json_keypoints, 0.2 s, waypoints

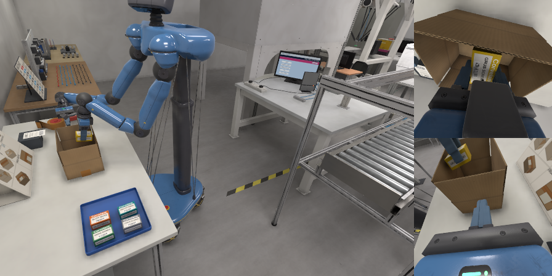R 564 -205 165, -1 88 -48, 100 1 0, 0. L 501 6 185, 23 -12 -97, 0 99 -12, 49. Base. Camera 474 1246 870, -46 -71 -53, -86 51 6
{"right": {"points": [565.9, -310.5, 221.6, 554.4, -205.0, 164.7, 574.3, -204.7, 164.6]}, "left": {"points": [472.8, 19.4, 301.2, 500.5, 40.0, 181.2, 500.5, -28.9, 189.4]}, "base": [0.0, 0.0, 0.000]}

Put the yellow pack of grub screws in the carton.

{"right": {"points": [564.8, -309.7, 220.7, 553.8, -204.5, 163.2, 573.8, -204.3, 163.2]}, "left": {"points": [492.0, 10.3, 204.9, 500.1, 35.4, 84.1, 500.9, -24.3, 86.5]}, "base": [0.0, -0.2, 0.000]}
